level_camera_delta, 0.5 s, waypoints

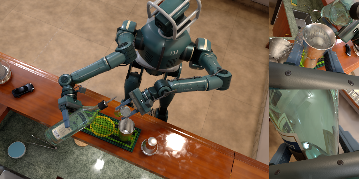R -141 1078 415, 25 9 -96, -49 -85 -21, 81. L 54 1072 484, -81 42 -40, -57 -41 72, 38. Base. Camera 2335, 9 87 49, 99 -11 0

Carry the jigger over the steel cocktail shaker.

R499509540515499463475 L495508507547501537491 B500500500
